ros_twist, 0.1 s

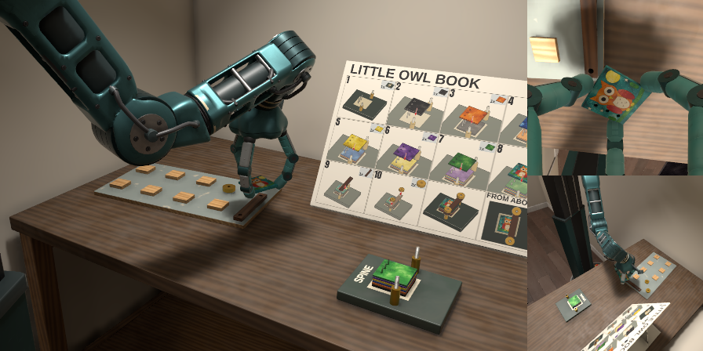R 430 -265 939, 0 0 -100, -70 -72 0, 54, tips 0 -32 151, 32 18 152, -32 18 152. Base. Camera -461 -374 1330, 92 10 -39, 12 -99 2

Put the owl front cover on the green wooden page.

twist: {linear: {x: -0.092, y: -0.134, z: 0.003}, angular: {x: 0.01, y: 0.00, z: -0.67}}
gripper: {position: 0.039}
thumb: {thumb_x: 0.000, thumb_y: 0.000, thumb_z: 0.000}
index: {index_x: 0.000, index_y: 0.000, index_z: 0.000}
middle: {middle_x: 0.000, middle_y: 0.000, middle_z: 0.000}
cmd_vel: {linear: {x: 0.000, y: 0.000}, angular: {z: 0.00}}
